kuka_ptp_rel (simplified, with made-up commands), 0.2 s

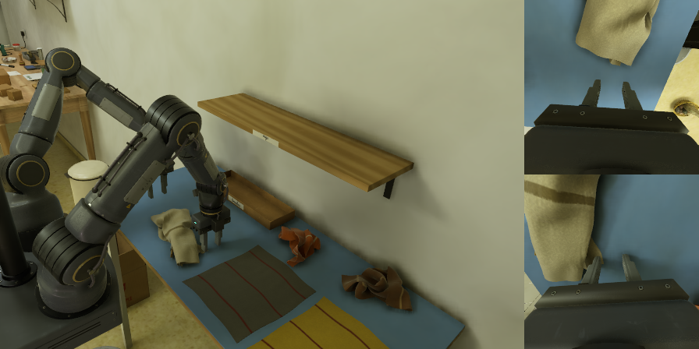R joints -14 46 -5 102 -26 38 -58, 462 -123 13, 0 0 -100, 100 0 0, 39. L joints 15 37 33 110 -49 55 -41, 429 151 78, 0 0 -100, -100 -1 0, 40. Torso joints 522. Base. Camera -74 -911 784, 60 64 -48, 75 -66 6

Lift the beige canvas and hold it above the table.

R: PTP_REL {A1 1.34, A2 1.36, A3 0.70, A4 -3.75, A5 0.43, A6 2.05, A7 -1.70}
R: GRIP(38.9)
